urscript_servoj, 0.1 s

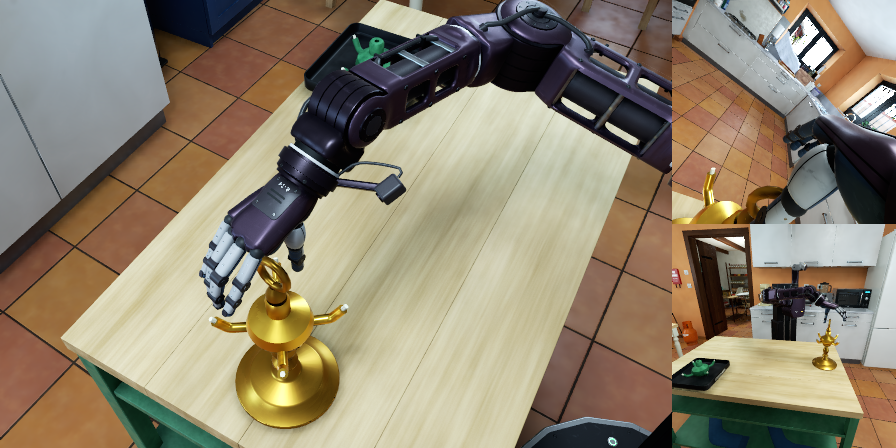R joints 110 51 -101 82 104 -43 -3, 629 -197 271, 25 16 -95, 81 51 30, 81, tips 13 -15 102, 18 87 105, 3 86 106, -11 83 104, -24 84 88. Torso joints 635. Base. Camera 643 193 836, -15 -62 -77, -97 24 -1
servoj([1.9257, 0.8982, -1.7574, 1.4249, 1.8182, -0.7463, -0.0581])
rq_move(0)
set_thumb([0.013, -0.015, 0.102])
set_index([0.018, 0.087, 0.105])
set_middle([0.003, 0.086, 0.106])
set_ring([-0.011, 0.083, 0.104])
set_little([-0.024, 0.084, 0.088])
set_torso([0.635])
set_base([0.000, 0.000, 0.0000])

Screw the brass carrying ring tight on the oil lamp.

servoj([1.9158, 0.8734, -1.7552, 1.4207, 1.8044, -0.7224, -0.0333])
set_thumb([0.013, -0.011, 0.103])
set_index([0.018, 0.089, 0.105])
set_middle([0.003, 0.089, 0.106])
set_ring([-0.010, 0.090, 0.102])
set_little([-0.023, 0.087, 0.086])
set_base([0.000, 0.000, -0.0003])
